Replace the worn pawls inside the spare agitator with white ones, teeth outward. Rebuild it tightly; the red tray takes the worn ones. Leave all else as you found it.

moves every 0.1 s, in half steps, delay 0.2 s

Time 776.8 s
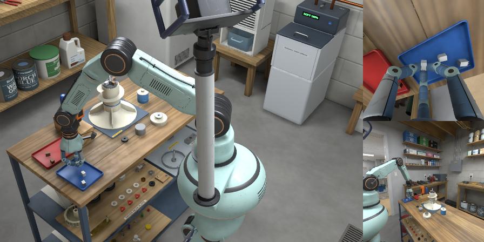C539 R403803556500600500495500400008t500487646i512507646m493504644e457672548

R549422567498520499500t500508496i492491494m505497497
R553428573499528497500t500509496i490491494m506497497
R554430576501532498500t500510495i490490493m506497496
R553432575501534498500
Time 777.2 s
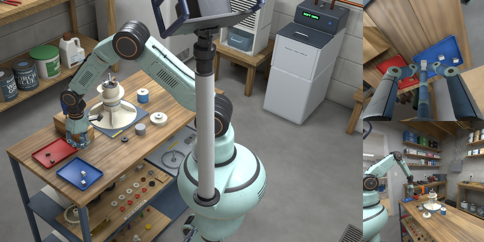C539 R410786566499600500486500401007t500487646i511507646m493504643e468659552

R551432579501536498500
R548434582501536498500m505497497
R541436587501538498500
R532442592501538498500
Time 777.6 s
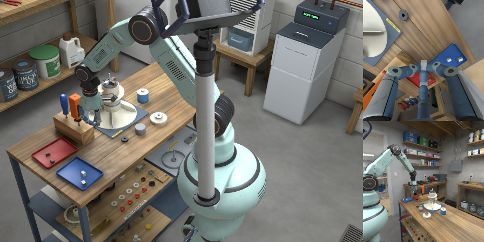C539 R422770583499600500462500408006t500487646i511507645m494504643e481648558

R521448598501538498500
R512452603500540500500
R501460607500540500500
R490468609501538498500
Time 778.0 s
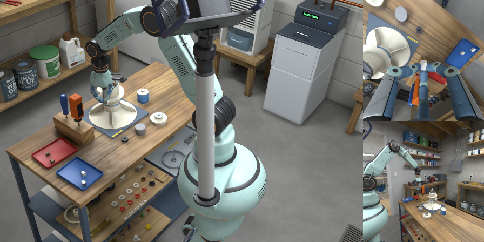C539 R429757604500600500436500423006t500487646i511507645m494504643e489645563

R480474611501536498500
R476478612500536500500
R474480611502530501500
R474486606502522501500
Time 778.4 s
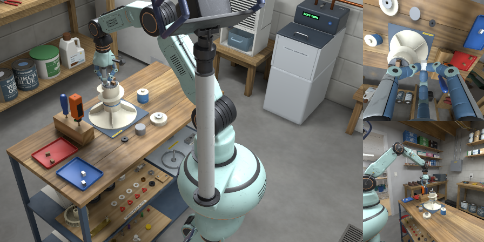C539 R427749628500600499417500445006t500487646i511507645m494504643e487652575

R480516581502512501500
R487546551502504501500
R492548525
R497538507502500501500i491489493m504497498
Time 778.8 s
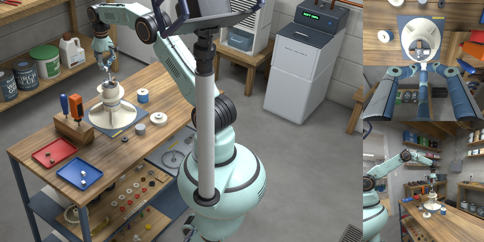C539 R422748650500600499408500461006t500487646i511507645m494504643e481668588

R500522500t500507497i494491496m499500501
hold
hold
Rm501499499
